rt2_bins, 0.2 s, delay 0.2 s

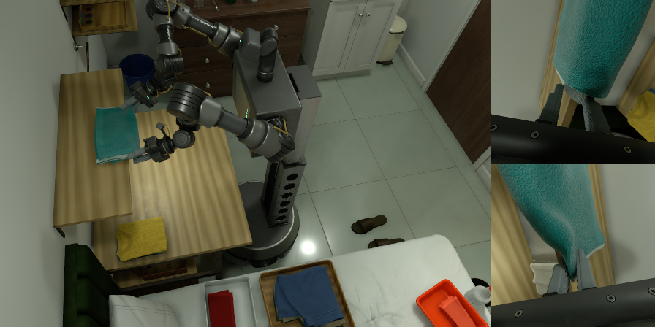R 592 -111 1221, 86 15 -49, 49 0 87, 10. L 583 138 1209, 94 -1 -35, -35 -6 -94, 29. Base. Camera 435 1045 2429, -17 -54 -82, -97 24 5

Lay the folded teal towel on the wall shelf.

0 128 128 128 128 128 128 242 125 128 130 127 130 128 218 128 128 128
